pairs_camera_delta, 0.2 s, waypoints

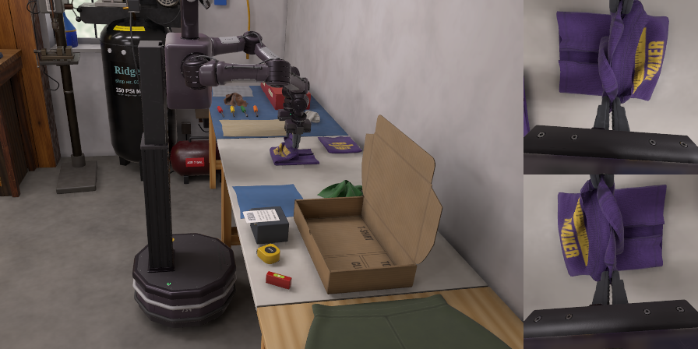R 155 -134 2148, -6 85 52, 98 -4 18, 4. L 133 -193 2268, -2 94 34, -99 4 -17, 4. Base. Camera 902, 4 -90 -43

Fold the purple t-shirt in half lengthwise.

R: position x=+19 y=-1 z=+4 rotation rx=+0.0 ry=+0.1 rz=-0.1 grip=-2 | L: position x=+20 y=+0 z=+4 rotation rx=+0.1 ry=+0.0 rz=-0.1 grip=-2 | base forward=+0 left=+0 turn_left=+0.0
